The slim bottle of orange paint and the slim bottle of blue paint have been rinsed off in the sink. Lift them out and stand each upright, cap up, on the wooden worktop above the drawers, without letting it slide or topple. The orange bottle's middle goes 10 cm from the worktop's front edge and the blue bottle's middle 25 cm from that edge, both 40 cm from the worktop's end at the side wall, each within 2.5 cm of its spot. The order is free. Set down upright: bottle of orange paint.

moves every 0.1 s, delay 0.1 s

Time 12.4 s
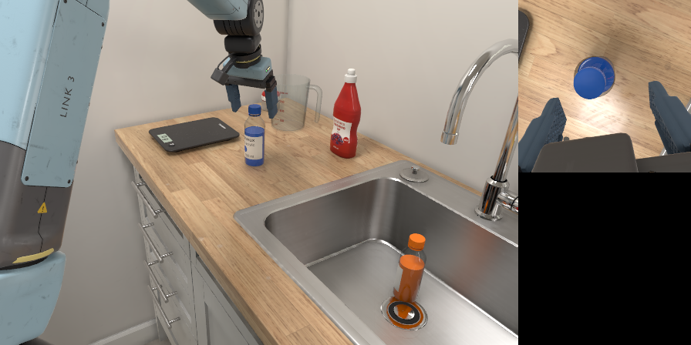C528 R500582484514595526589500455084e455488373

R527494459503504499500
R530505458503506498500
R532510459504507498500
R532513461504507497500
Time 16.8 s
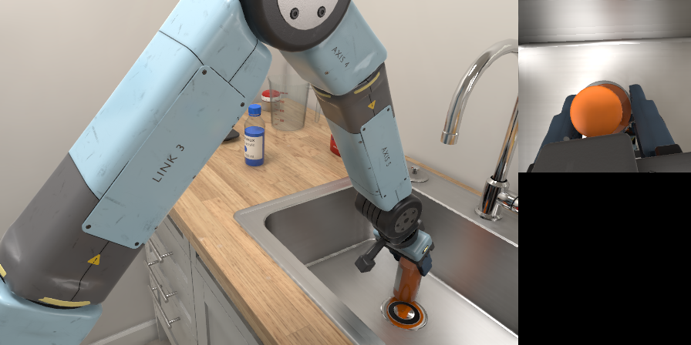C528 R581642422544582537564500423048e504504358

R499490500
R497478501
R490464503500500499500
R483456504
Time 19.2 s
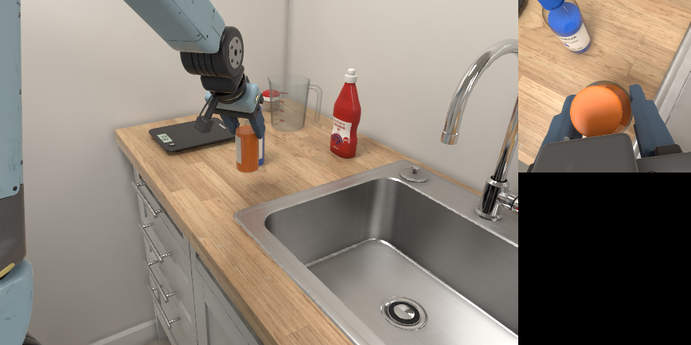C528 R494585459523582553592499461048e446476341

R454509526500495501500
R457513524500497500500
R464516520500498500500
R473518515
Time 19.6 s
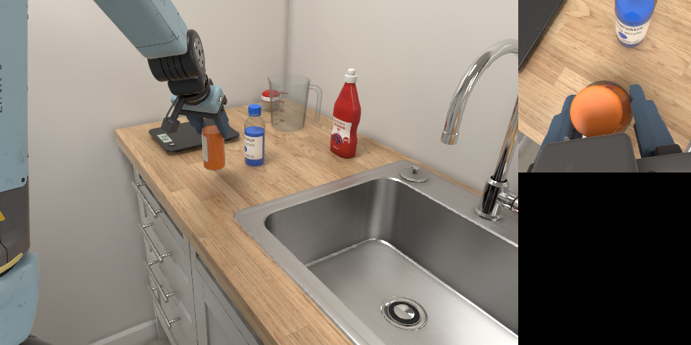C528 R475590470519582554595500467048e443477349

R485517508
R492514504
R498507501
hold
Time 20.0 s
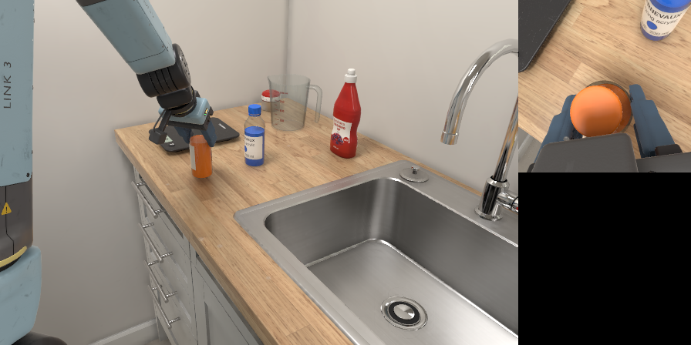C528 R469597473518582554595500468048e441479356

hold
hold
R499499500
R499502500
R500504500
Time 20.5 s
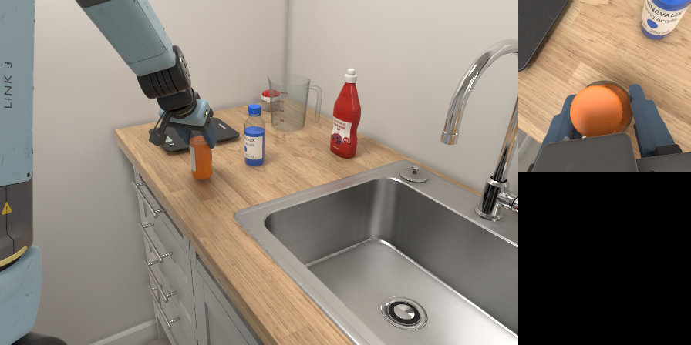C528 R469597473518582554595500468048e441479357

R500504500
R500504500
R500498500
hold
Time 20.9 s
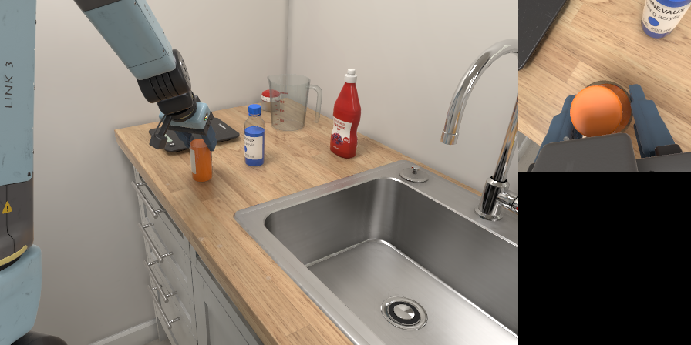C528 R469599473519582554595500468048e441480358

hold
R499499500
hold
hold
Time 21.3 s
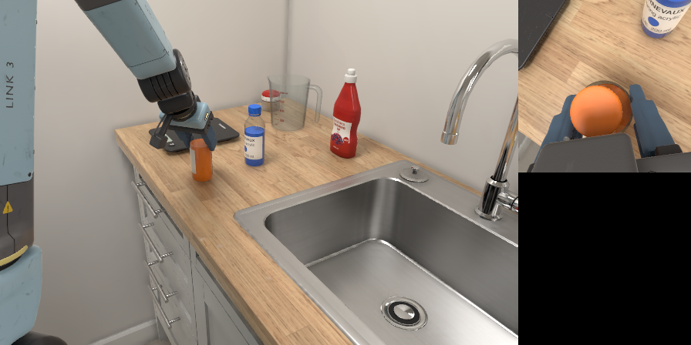C528 R469599473518582554595500468048e441480358

R500499499500500500536
hold
hold
hold
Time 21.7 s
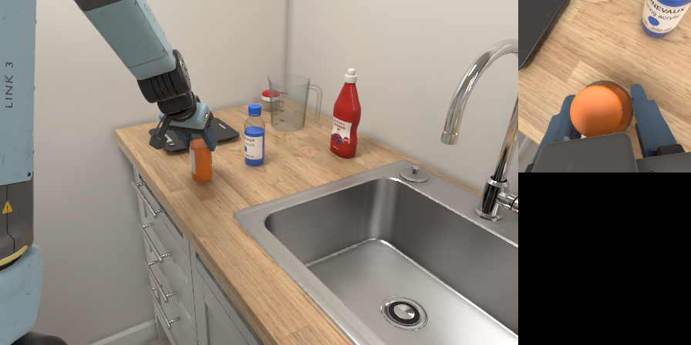C528 R469599473518582554595500468055e441480358

hold
hold
hold
hold
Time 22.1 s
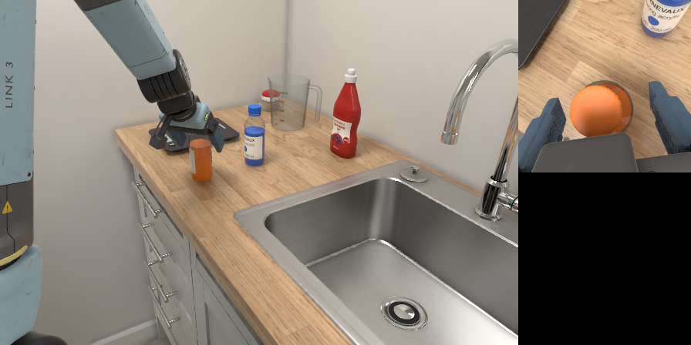C528 R469599473519582554595500468084e441479358

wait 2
R498492496
R497484492
R495473487
R495465485
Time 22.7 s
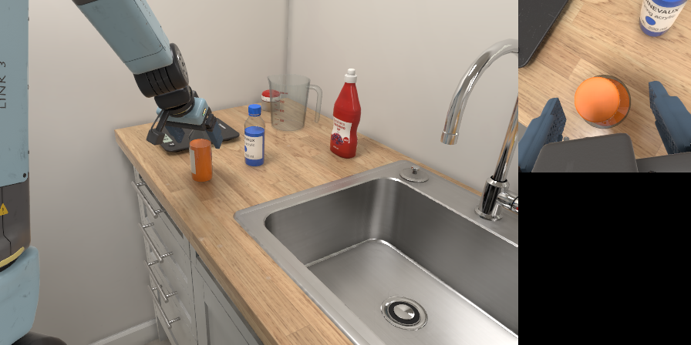C528 R468595471518582554595500468084e441478355

R495457485
R495455488
R495455490
R497459492
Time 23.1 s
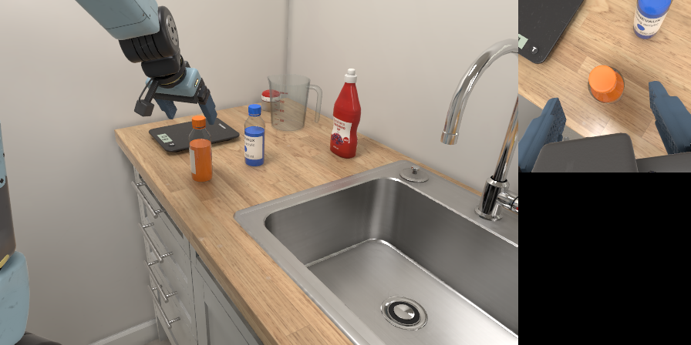C528 R466577465519582554595500468084e438475340

R499468496
R499478498
R499489500
hold
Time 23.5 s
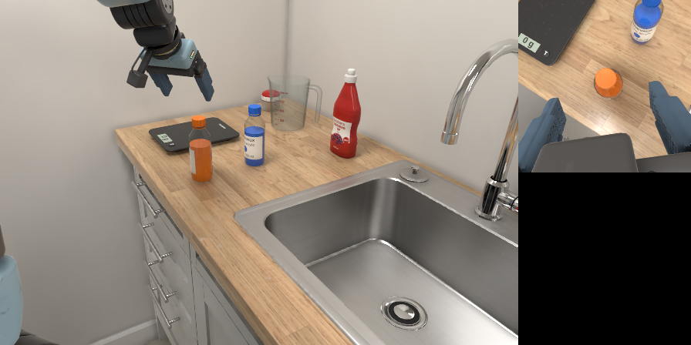C528 R465565463518582554595500468084e435473332

R500499500
hold
R500499500
hold
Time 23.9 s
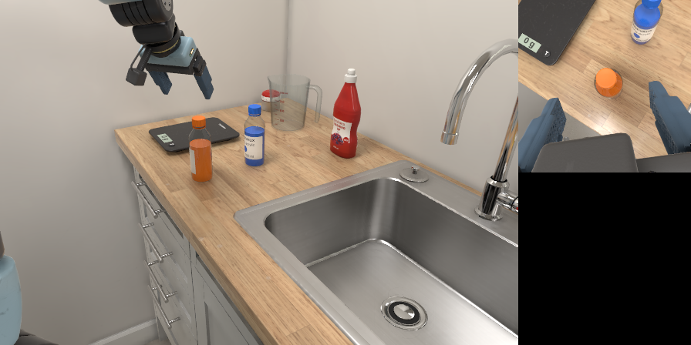C528 R465565463518582554595500468084e435473331

hold
hold
hold
hold
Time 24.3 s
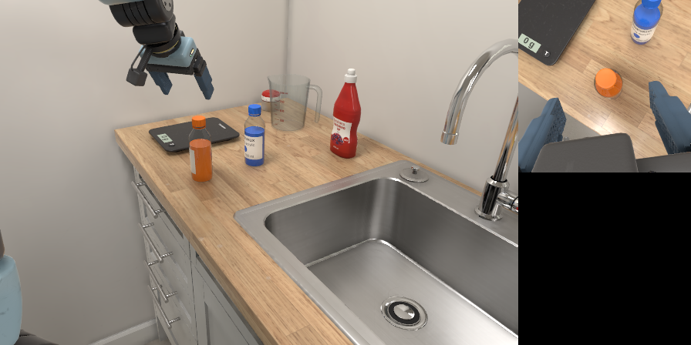C528 R465565463518582554595500468084e435473331

hold
hold
hold
hold
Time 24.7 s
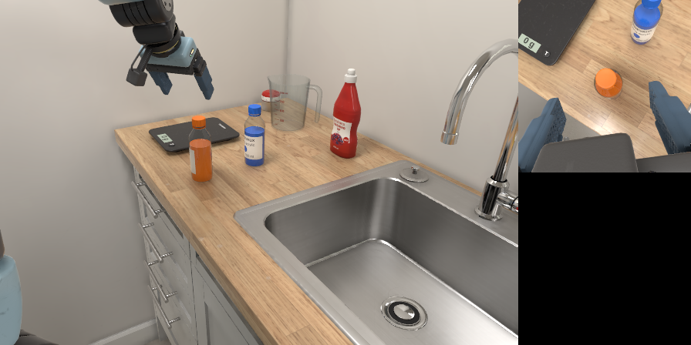C528 R465565463518582554595500468084e435473331

done
